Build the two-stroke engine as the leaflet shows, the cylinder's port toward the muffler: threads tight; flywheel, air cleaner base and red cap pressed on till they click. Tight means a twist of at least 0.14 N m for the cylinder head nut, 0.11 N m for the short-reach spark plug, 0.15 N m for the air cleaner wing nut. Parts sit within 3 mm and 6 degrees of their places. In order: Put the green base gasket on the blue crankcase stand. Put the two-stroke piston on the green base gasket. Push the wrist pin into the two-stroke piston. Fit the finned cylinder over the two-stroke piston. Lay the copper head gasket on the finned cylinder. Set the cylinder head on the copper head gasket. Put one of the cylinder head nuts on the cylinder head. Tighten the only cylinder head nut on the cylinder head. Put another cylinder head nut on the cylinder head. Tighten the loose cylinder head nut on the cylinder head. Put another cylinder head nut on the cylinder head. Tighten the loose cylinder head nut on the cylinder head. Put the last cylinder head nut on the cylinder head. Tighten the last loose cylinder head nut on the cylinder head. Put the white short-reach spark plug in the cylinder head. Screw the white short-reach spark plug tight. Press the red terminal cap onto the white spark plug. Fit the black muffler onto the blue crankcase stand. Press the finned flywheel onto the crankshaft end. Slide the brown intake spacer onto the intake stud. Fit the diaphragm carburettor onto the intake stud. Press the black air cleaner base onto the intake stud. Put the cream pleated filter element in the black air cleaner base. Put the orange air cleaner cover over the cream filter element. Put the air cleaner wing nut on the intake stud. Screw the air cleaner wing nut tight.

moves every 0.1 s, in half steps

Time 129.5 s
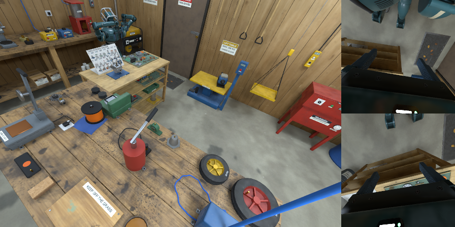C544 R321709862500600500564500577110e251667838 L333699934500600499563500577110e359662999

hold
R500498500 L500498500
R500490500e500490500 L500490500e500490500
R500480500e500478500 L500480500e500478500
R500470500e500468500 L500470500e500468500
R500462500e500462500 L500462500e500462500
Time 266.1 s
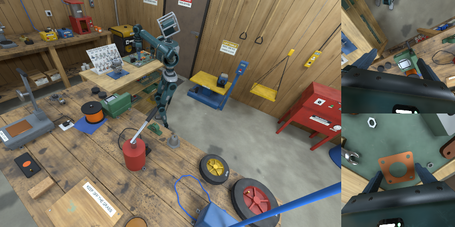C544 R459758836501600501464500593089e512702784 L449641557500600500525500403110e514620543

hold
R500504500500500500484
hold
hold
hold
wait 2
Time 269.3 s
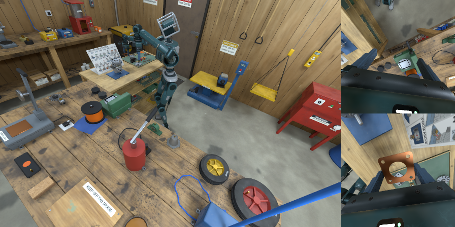C544 R377714733500600500427500569083e439678771 L449641557500600500525500403110e514620543

R461460383500474500500e435456427
R462460381498482499500e438456418
R462460381497490501500e444456411
R463462386e452460405
R462464387
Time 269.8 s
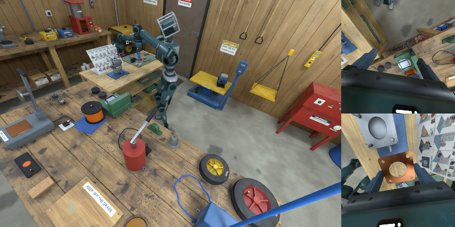C544 R367704701501600500418501557083e423666748 L449641557500600500525500403110e514620543

R464476401
R470490421
R478510449
R489528476
R496528492
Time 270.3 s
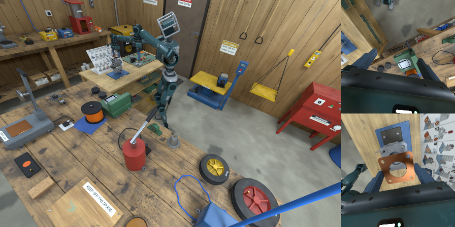C544 R360703683500600500418500557083e418663728 L449641557500600500525500403110e515620543

R498514499
hold
hold
hold
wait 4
R501500498
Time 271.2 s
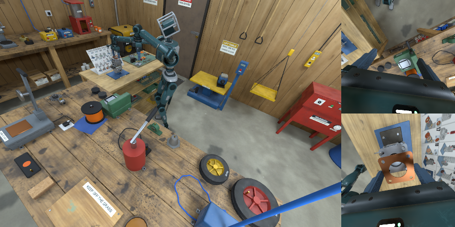C544 R360705683500600499418500557083e418664729 L449641557500600500525500403110e515620543

R499502496502500501500
R497502491
R497504489
R497504489500502500500
R497504491
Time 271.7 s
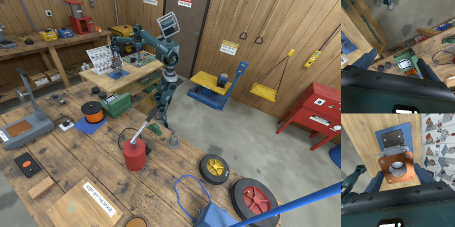C544 R360706680500600500419500558083e418664726 L449641557500600500525500403110e515620543

R497504491
R497504491
R498506493
R499508497
R500508500
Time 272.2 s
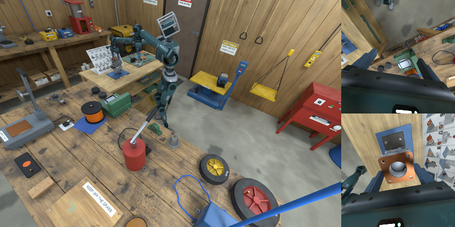C544 R359708679500600500419500558083e418664724 L449641557500600500525500403110e515620543

R502508501
R502508501
R500510500
R500510500501500498500
R500508500
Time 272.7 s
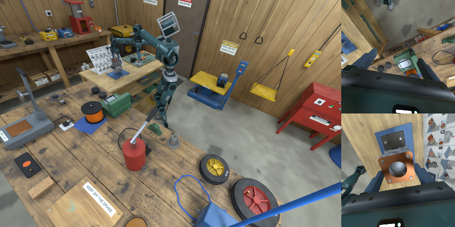C544 R359710679501600500419500558083e418665724 L449641557500600500525500403110e515620543

R500504500
hold
hold
R500510500
R500520500
R500520500
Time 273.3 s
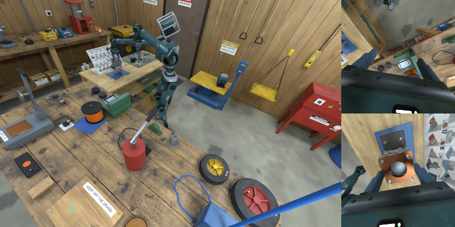C544 R359713679501600501419500558083e418666724 L449641557500600500525500403110e515620543

R500510500
R500506500
hold
R500502500
hold
R500502500500500500500
hold
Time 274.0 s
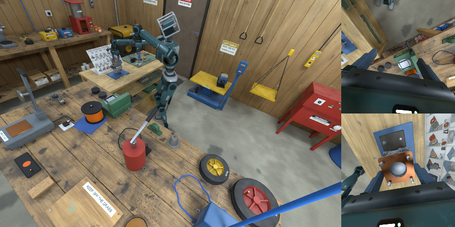C544 R359714679500600501419500558083e418667724 L449641557500600500525500403110e515620543

R500502500500500500517
hold
hold
hold
hold
hold
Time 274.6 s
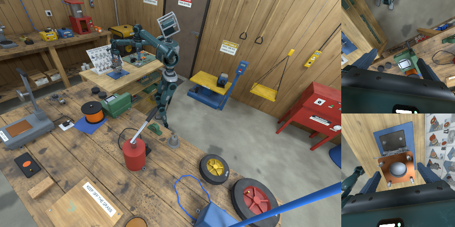C544 R359715679500600501419500558100e418667724 L449641557500600500525500403110e515620543

R500474500
R500450500
R503448505
R510464516
R523486539500498500500
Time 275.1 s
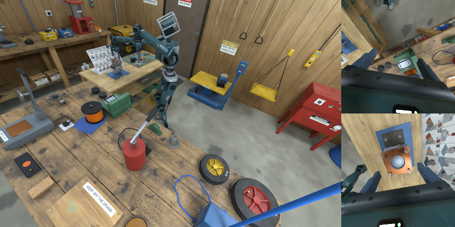C544 R360705681500600501418500558100e418663725 L449641557500600500525500403110e515620543

R537506562500494500500
R552526581501490498500
R562538591501488498504
R567546594500486500500
R567550592498484499500
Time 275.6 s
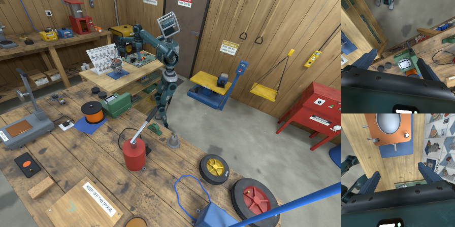C544 R376713704499600501413499549104e426670753 L449641557500600500525500403110e515620543

R567552592499482497500
R568552591501480498500
R566554590501480498500
R566554590501480498500
R566554590500482500500
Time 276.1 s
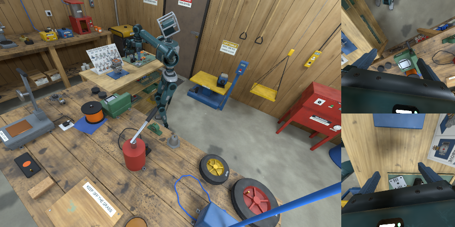C544 R393727728500600501405499532104e445673778 L449641557500600500525500403110e515620543

R566552590498482499500
R566552590499484497500
R564554589501486498500
R556552581500488500500
R547546571500490500500
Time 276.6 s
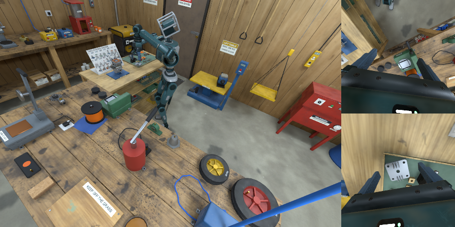C544 R410741751500600500402500519104e467665793 L449641557500600500525500403110e515620543

R534540553500494500500
R521534534500496500500
R510520516
R503508505
hold
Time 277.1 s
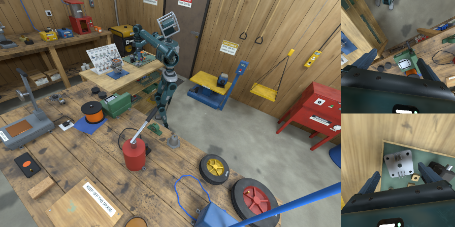C544 R414747757500600500401500516104e472662795 L449641557500600500525500403110e515620543

hold
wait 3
R495508503
R491518508
R494526506
R499530504500500500492
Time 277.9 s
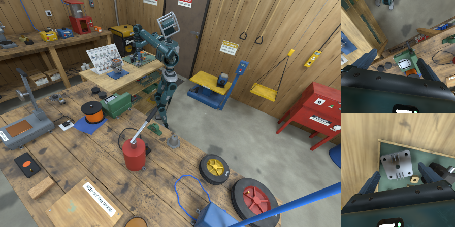C544 R413751758500600500401500516104e471663794 L449641557500600500525500403110e515620543

R500532500
R500530500
R500522500
R500514500
R500506500
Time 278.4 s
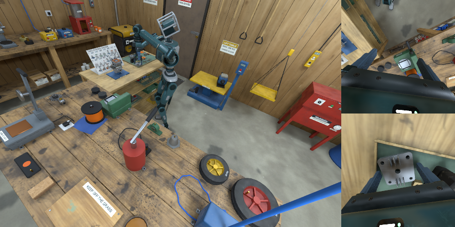C544 R413757758500600500401500516096e469666793 L449641557500600500525500403110e515620543

hold
R500500500500500500477
hold
hold
hold
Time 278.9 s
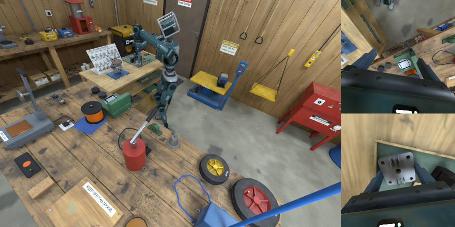C544 R413757758500600500401500516084e469666793 L449641557500600500525500403110e515620543

hold
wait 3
R500478500
R499458497
R489448482
R478446462
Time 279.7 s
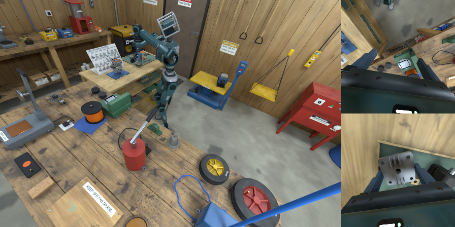C544 R412750757500600500401500516084e470664794 L449641557500600500525500403110e515620543

R465440439500502500500
R455432423500508500500
R450428413500514500500
R450428411500520500500
R450428411500524500500e423516451
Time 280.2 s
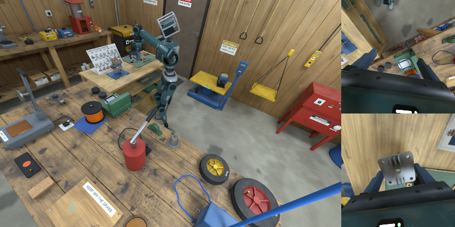C544 R400733737500600500403500526084e456671787 L449641557500600500525500403110e515620543

R449428410500528500500
R447430410500528500500
R447432410499528502500
R444432411499526502500
R442434411500522500500
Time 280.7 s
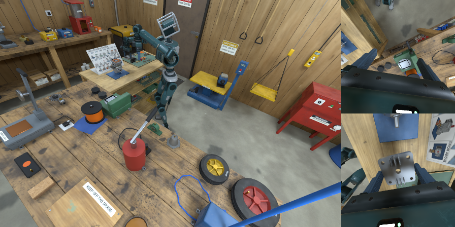C544 R386714713500600500413500550084e435672768 L449641557500600500525500403110e514620543

R438438409500516500500e434474404
R436442411499512502500e444456405
R435448414e453454401
R433456418
R439478433
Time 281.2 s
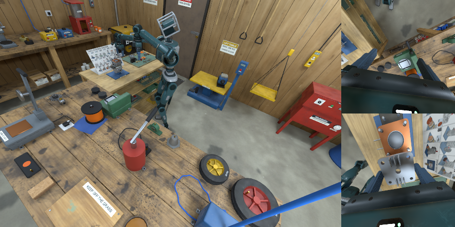C544 R369700689501600500419501558084e420662741 L449641557500600500525500403110e515620543

R449498450
R466518475
R484528491
R494524500
R497510501500500500500
